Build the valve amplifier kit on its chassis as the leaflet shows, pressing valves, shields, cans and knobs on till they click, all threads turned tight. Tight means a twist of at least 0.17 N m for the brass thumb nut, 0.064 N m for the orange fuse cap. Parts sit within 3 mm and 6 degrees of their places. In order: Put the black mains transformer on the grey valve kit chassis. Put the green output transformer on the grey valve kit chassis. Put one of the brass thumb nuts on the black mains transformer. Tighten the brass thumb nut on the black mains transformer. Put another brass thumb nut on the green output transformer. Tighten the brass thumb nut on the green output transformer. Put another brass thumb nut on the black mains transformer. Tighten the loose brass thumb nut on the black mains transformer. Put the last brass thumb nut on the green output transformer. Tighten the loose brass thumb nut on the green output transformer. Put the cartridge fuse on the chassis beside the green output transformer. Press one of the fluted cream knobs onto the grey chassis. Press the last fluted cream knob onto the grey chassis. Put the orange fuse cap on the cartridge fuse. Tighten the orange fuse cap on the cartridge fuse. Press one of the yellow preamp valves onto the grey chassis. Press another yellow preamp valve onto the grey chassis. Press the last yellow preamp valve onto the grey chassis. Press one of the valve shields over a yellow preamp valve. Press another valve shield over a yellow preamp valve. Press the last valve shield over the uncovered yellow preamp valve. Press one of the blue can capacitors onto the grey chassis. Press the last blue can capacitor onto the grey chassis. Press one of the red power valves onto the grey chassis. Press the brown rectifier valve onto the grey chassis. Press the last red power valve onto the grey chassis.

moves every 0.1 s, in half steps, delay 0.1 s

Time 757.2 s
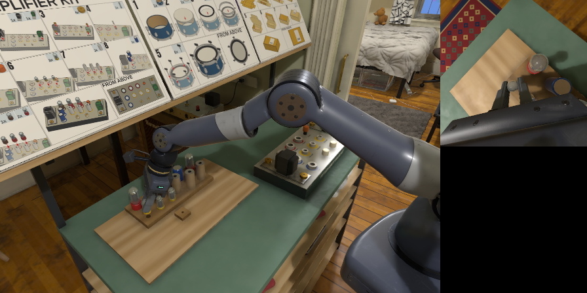C533 R444646400460591485466500594020e539556382

hold
R503498500
R507494499
R522482492501500502500
R543464485
R573448478500500503500
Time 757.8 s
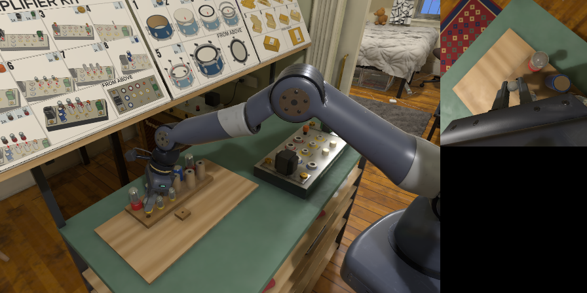C533 R447643399460590486466500594020e540553382

R600444476498500504500
R620442481498502504500
R629444489498502504500
R632450502497500503500
R632456515497500503500
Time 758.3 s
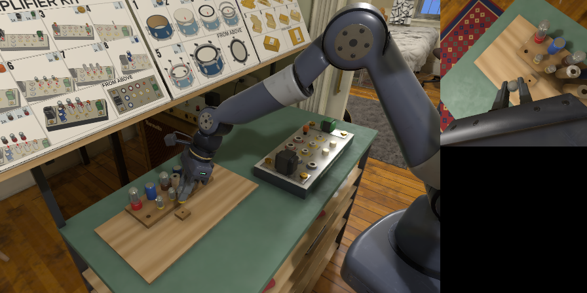C533 R475629394455588485467499594020e559526378

R632460528
R630466537
R630470550499500498500
R624476561500502500500
R620482572
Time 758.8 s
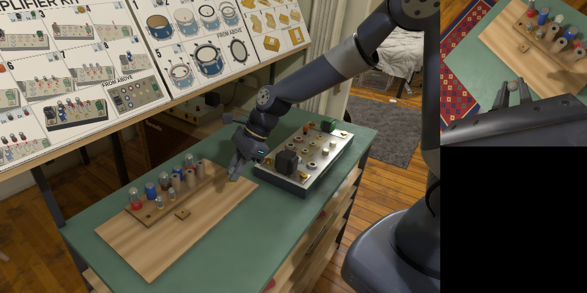C533 R510620404454588485468500595020e584511377

R616486580
R610492588499500498500
R605496592
R603498596500502497500
R602500600502502496500
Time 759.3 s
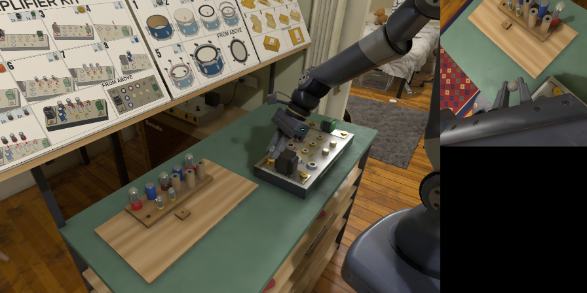C533 R542617429454588485469500595020e600508384

R599504603
R594508604500500497500
R595510608502500496500
R594512609502502496500
R592516611
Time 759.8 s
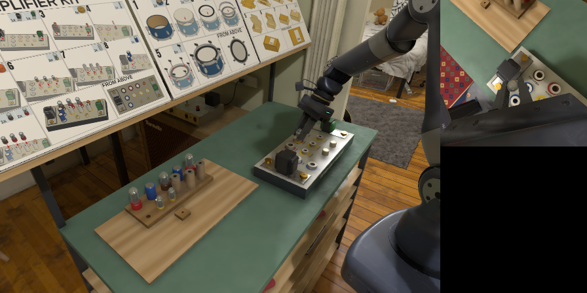C533 R565619453456589486469500595020e606512396

R591522612502500496500
R587526610502500496500
R582530608502502496500
R578540607
R568548594
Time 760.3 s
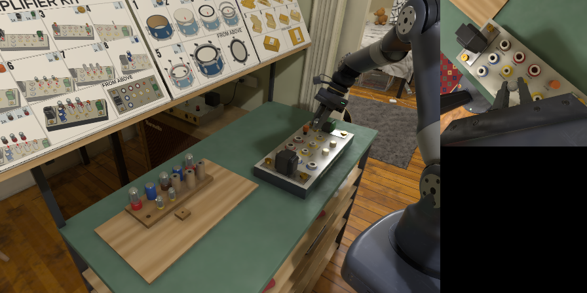C533 R589626483459590487470500595020e614526416

R549552566503500497500
R529550538
R511532517
R504514505
hold
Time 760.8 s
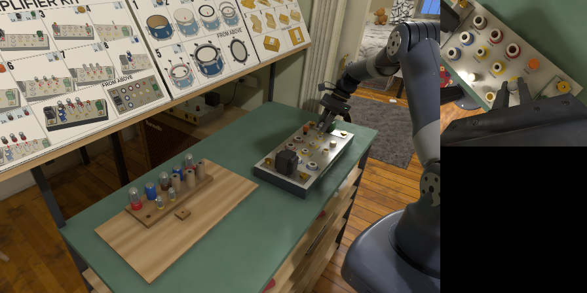C533 R598637496460591488470499595020e620541429

hold
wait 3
R499500496
hold
R497498497
hold
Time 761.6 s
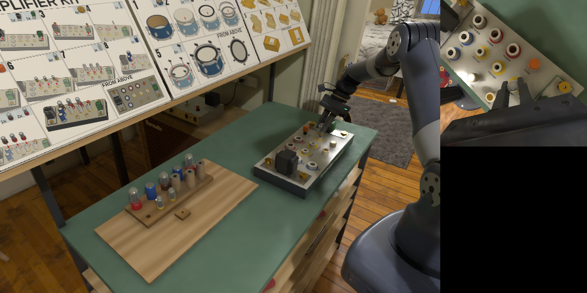C533 R598637495460591488470499595020e619541429

hold
hold
R504500499
R506502498
R504506499
R502510499
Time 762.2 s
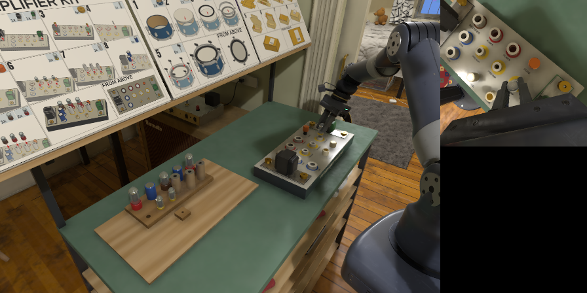C533 R598638495460591488470499595020e620542429

R500510497
R500510497
R500510497
R502510499
R500512497
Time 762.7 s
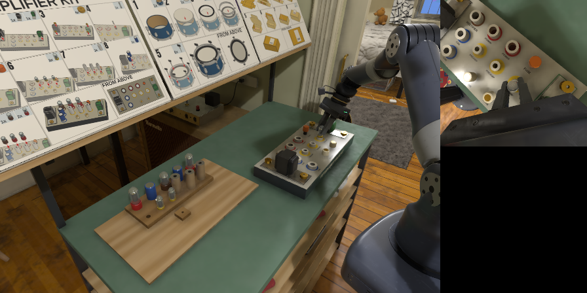C533 R598641495460591488470499595020e620543430

R500518497
R500522497499500498500
R500526497
R499530498
R500500500500500500500
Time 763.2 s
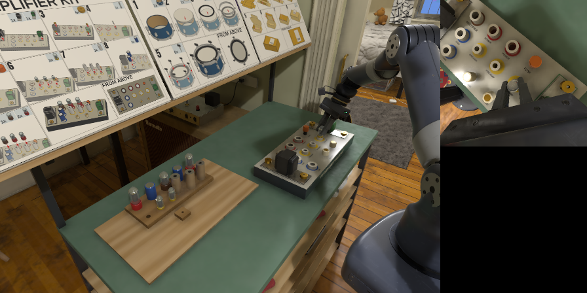C533 R599641495459591488470499595020e620543431

hold
hold
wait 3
R500498497
R500496497
hold
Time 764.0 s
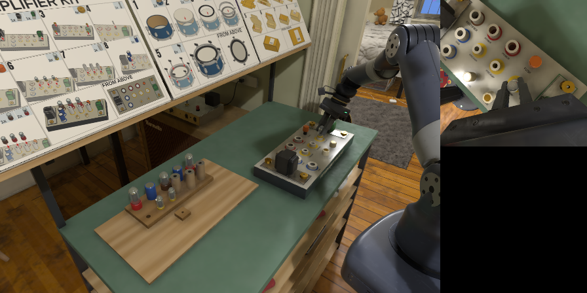C533 R598641495460591488470499595020e620543430

hold
R500494500499500498513
hold
R500498497
hold
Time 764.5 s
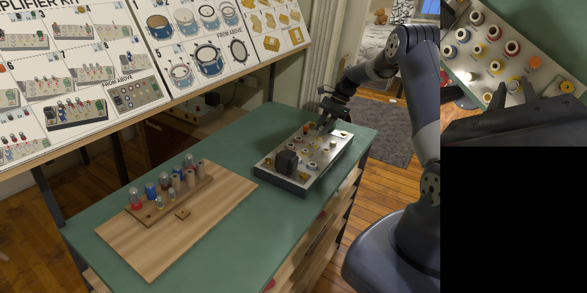C533 R598640495460591488470500595033e620543430

R500494497
R502482499
R492476491498490501500
R474480478500470500500
R450486461502444499500
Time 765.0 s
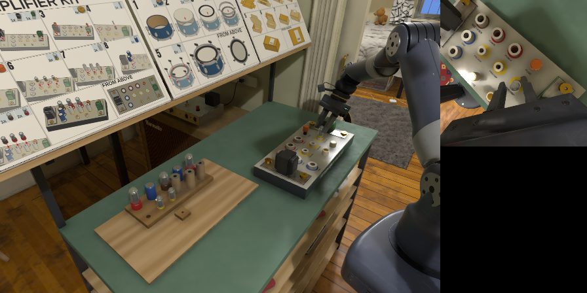C533 R597637494461591485465501594033e619542430

R428488445502418499500
R418488436502404499500
R414488434502396499500
R412488435502394499500
R409488435500392500500
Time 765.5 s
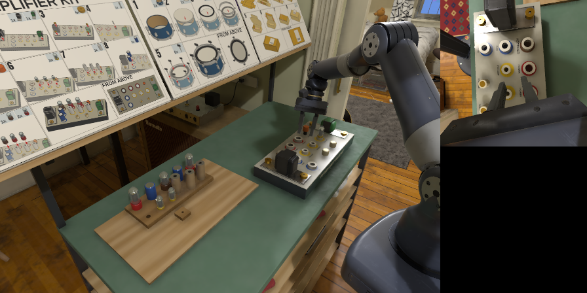C533 R574634477489592462404500528033e599541427

R408490436501392502500
R409492438503394503500
R408492439503394503500
R406492443503394503500
R400494443503392503500
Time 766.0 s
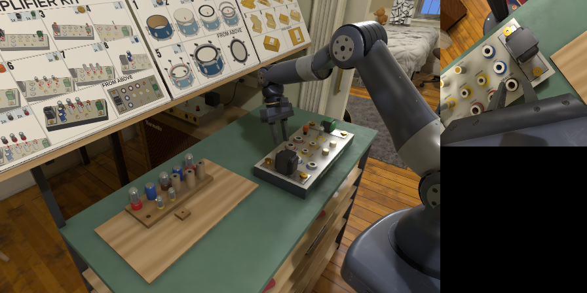C533 R548632461524593472425500433033e576539415

R400496443501394504500
R396496444501394504500
R393498443499394506500
R390498443498394504500
R390500443498396504500
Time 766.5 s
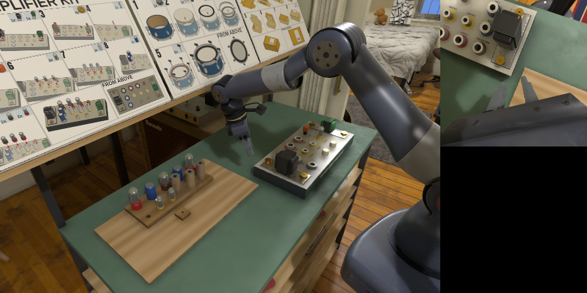C533 R522632447534594501506499400033e562537401

R387502443497396505500
R386504441497398505500
R383506438497398505500
R382506437495398504500
R382508437495400504500
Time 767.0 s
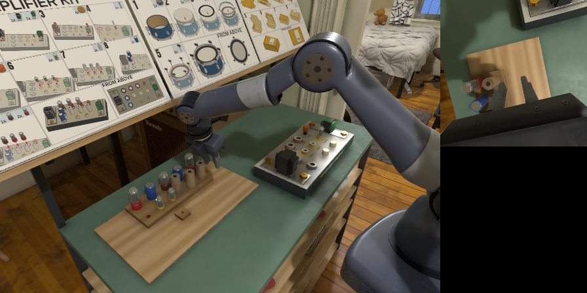C533 R487633430514595526590499457033e549540384

R384510435495402504500
R385514434494404502500
R391516438494410502500
R407520448494424502500
R435524463496446501500
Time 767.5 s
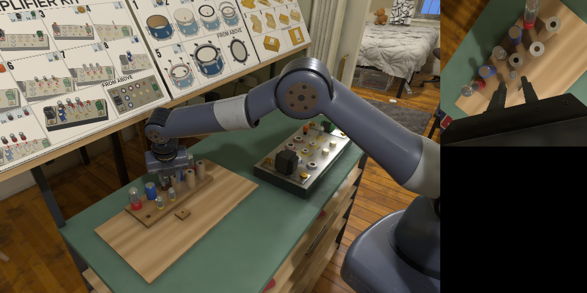C533 R459636414492596525594499533033e541548377

R464520478498468501500
R488508492498488501500
hold
hold
hold
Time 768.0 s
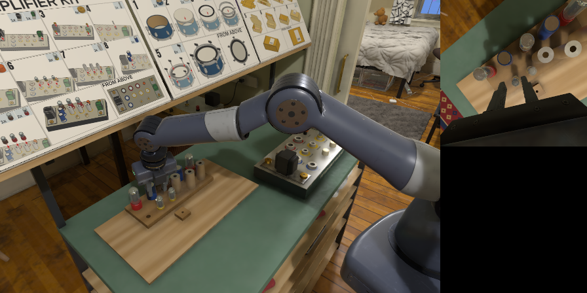C533 R452640410487597522585500552033e537556376

hold
hold
R504498502
R505498503
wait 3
R503502495
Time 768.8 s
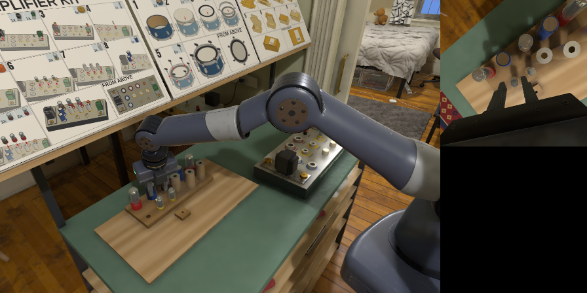C533 R452640411487597521586500552033e537555376

R504512492501500502500
R502532493
R503548497
R503548500
R503534500
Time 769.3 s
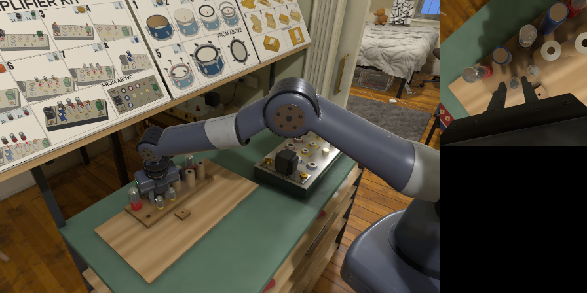C533 R452648410487597522586500552033e536558376

R502518499
hold
hold
hold
R503498500500500500476
hold
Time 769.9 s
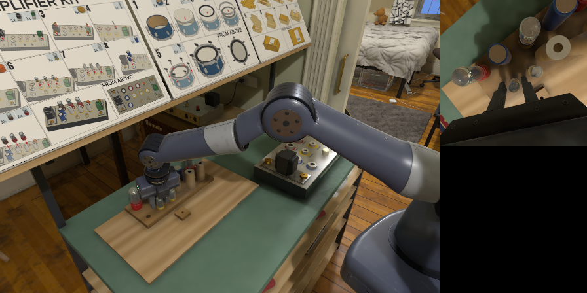C533 R452652410487597522586500552033e535560376

hold
hold
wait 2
R504492499
R504484499
R502474499
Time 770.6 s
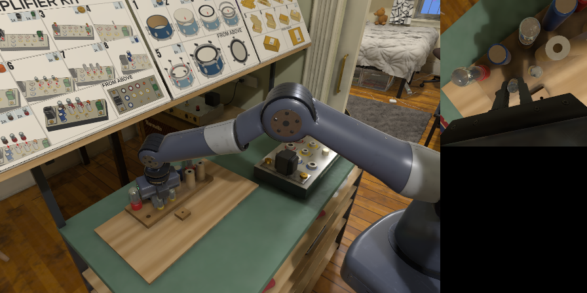C533 R452651410487597522586500552020e535560376

R502470499
R503476500
R503488500
hold
hold
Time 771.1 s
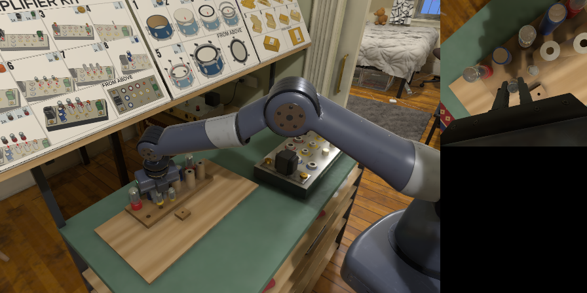C533 R452646410487597522586500552020e536557376

R507474502
R519452507
R546440521501500502500
R575448537
R598462549503502500500
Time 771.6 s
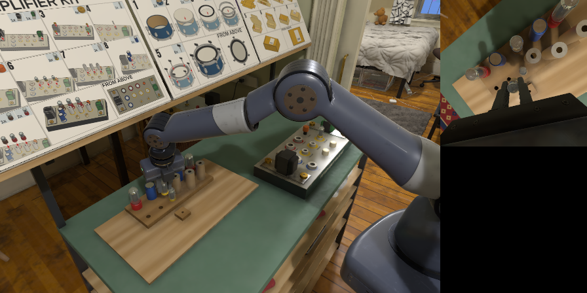C533 R459637413486596523586500552020e540549376

R613480554503504500500
R620492559503506500500
R622498562501506502500
R618502560500508500500
R621500561502508499500
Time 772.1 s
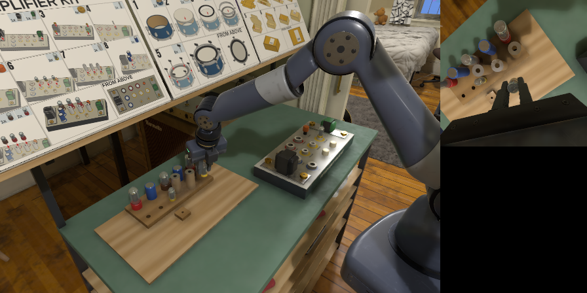C533 R489634429486596525588501548020e557530382

R618498560502510499500
R617496562500510500500
R618494563500512500500
R617492562502514499500
R618488563502514499500
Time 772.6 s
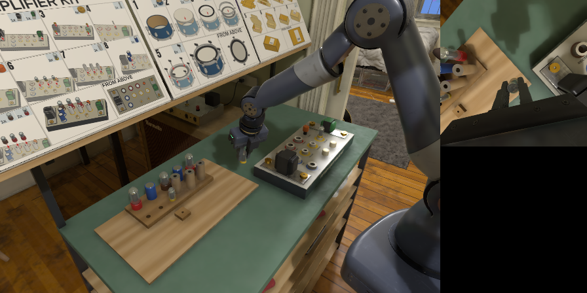C533 R524633447489596527593500538020e577519390

R616486565500514500500
R616486565499516498500
R616484565499518498500
R616486565499518498500
R615486566499518498500
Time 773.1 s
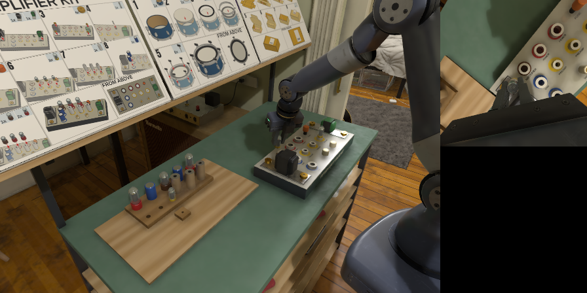C533 R552630463493596527597500525020e589516395

R616488567499518498500
R613496564497520500500
R607510562499518498500
R592524554499516498500
R561536535499512498500
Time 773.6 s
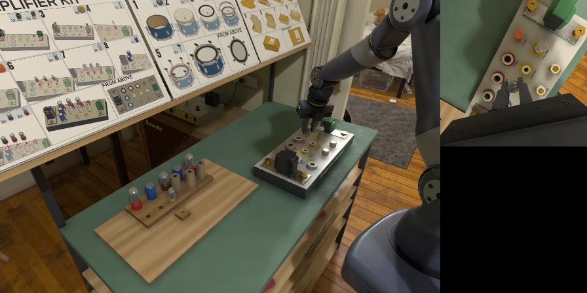C533 R582630480498597526600500509020e601517403

R533542517
R512530505502502499500
R503514500
hold
hold
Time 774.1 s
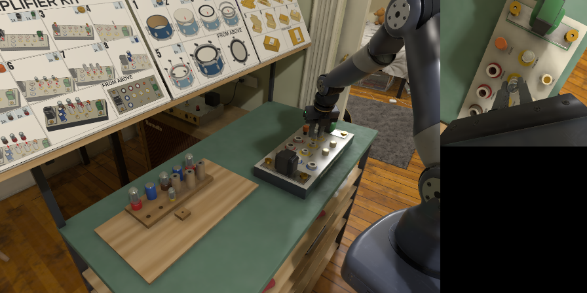C533 R589638484499597526600500504020e604522410

hold
hold
hold
R499498498
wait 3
R500500497
R502502496
R502506496
R500510497
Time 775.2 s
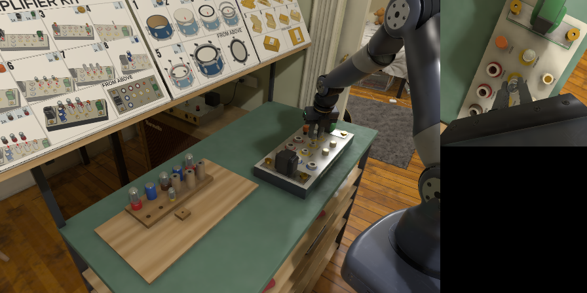C533 R589638484499597526600500504020e603522410

R500510497
R502510499
R502510499
R499512498
R499510498
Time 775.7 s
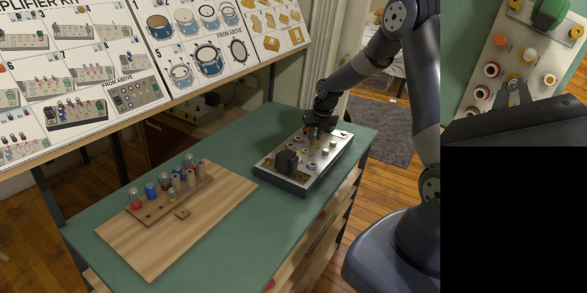C533 R589641484499597526600500504020e603523412

R500512497498500501500
R500518497
R500522497
R500526497
R500530497
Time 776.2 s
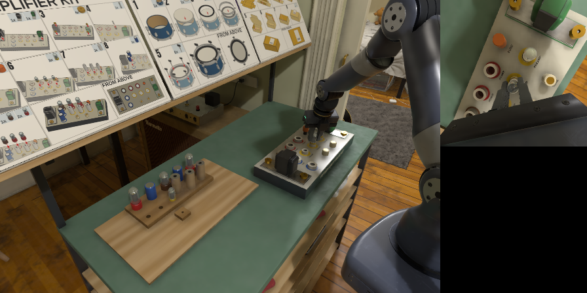C533 R589641484499596526600500504020e603524412

R500500500500500500500
hold
R499500498
R499500498500500500500
hold
hold
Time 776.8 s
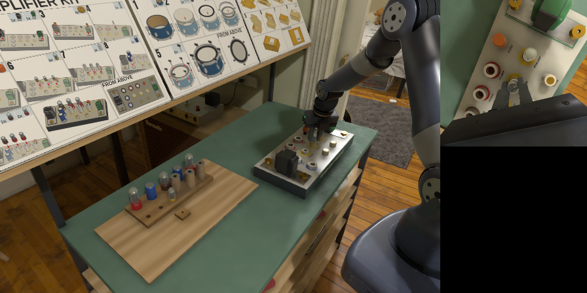C533 R589641484499597526600500504020e603524412

R499498498
R499496498
hold
hold
R502498499
hold
hold
hold
R500498497500500500513
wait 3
R502494499
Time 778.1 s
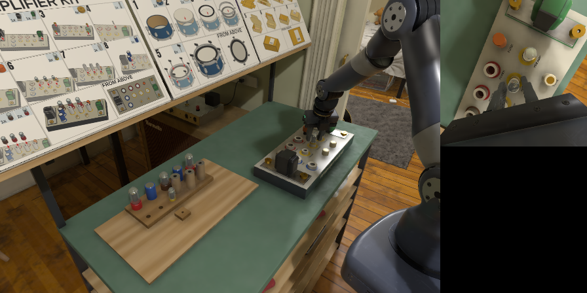C533 R589641484499597526600500504033e603523412

R501482494
R499468490
R498452486
R495436475
R487416459503500500500
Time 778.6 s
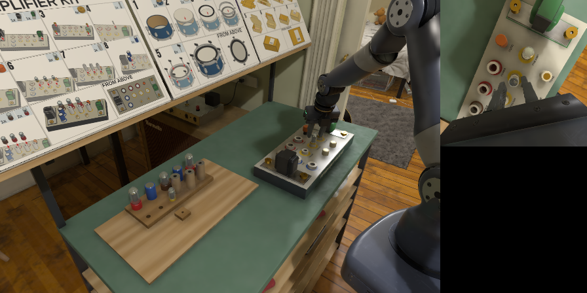C533 R588635482499597526600500504033e604520407

R475408442508502501500
R456420425513502500500
R435446416516502500500
R419474412518502500500
R408498415518502500500
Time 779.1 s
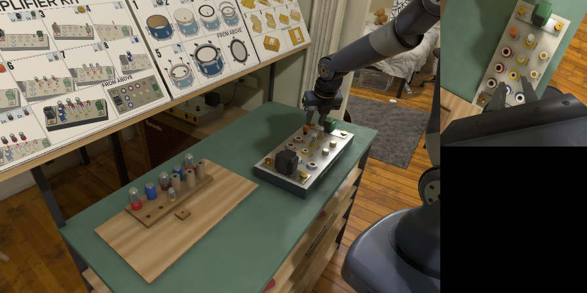C533 R578615465499594535600500503033e604507384

R401514421516502500500
R399524428514504501500
R394530435511504501500
R389532439510502502500
R387530446507502502500
